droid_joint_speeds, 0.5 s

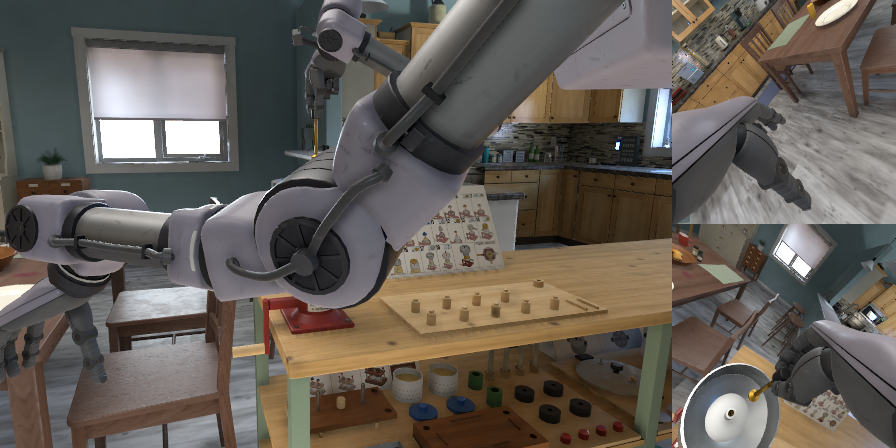R joints 17 63 114 25 -104 67, 462 -598 1289, 8 -14 -99, 49 -85 16, 14, tips 14 30 124, 22 59 125, 5 59 125, -12 43 56, -28 40 50. L joints 34 -19 55 157 54 -167, 641 -28 946, 0 0 -100, -100 0 0, 96, tips 15 12 123, 26 -105 124, 5 -106 125, -16 -106 122, -40 -102 103. Torso joints 611. Base. Camera 174 424 1241, 22 -96 -19, -97 -23 0

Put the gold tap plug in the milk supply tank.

[-0.11, -0.02, -0.02, -0.05, 0.09, 0.04, 1.00, 0.000, 0.004, -0.002, 0.000, 0.000, 0.000, 0.000, 0.000, 0.000, 0.000, 0.000, 0.000, 0.000, 0.000, 0.000, 0.00, 0.00, 0.00, 0.00, 0.00, 0.00, 0.00, 0.000, 0.000, 0.000, 0.000, 0.000, 0.000, 0.000, 0.000, 0.000, 0.000, 0.000, 0.000, 0.000, 0.000, 0.000, 0.000, 0.000, 0.000, 0.000]
